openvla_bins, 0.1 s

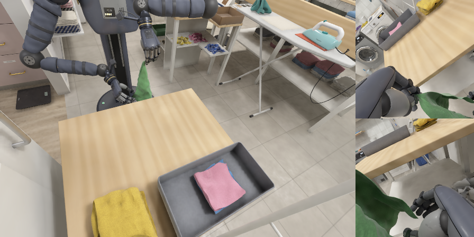R -258 -129 941, 80 36 48, 2 78 -62, 32, tips 15 23 125, 21 70 125, 4 70 125, -12 71 121, -28 73 109. L -147 -283 794, -12 62 78, -44 -73 52, 0, tips 15 -54 120, 23 -55 127, 5 -39 119, -13 -47 122, -28 -49 109. Base. Camera 1389, 12 -62 -77

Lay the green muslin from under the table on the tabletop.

128 128 128 128 128 128 86 128 128 128 128 128 128 128 128 128 128 128 128 128 128 128 128 128 128 128 128 128 0 128 128 128 128 128 128 128 128 128 128 128 128 128 128 128 128 128 128
